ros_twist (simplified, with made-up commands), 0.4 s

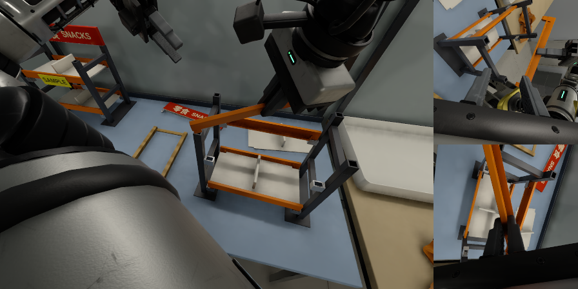R 331 168 348, 11 38 -92, 45 80 39, 7. L 317 404 379, 16 -80 -59, -27 -61 75, 46. Base. Head 45 49. Camera 95 55 531, 46 46 -75, 71 -71 0

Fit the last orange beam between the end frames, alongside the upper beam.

right_twist: {linear: {x: -0.096, y: -0.042, z: -0.107}, angular: {x: -0.13, y: 0.44, z: -0.58}}
right_gripper: {position: 0.000}
left_twist: {linear: {x: -0.022, y: 0.043, z: -0.001}, angular: {x: 0.00, y: 0.00, z: 0.16}}
left_gripper: {position: 0.045}
cmd_vel: {linear: {x: 0.000, y: 0.000}, angular: {z: 0.000}}
head: {pan: 0.00, tilt: 0.00}
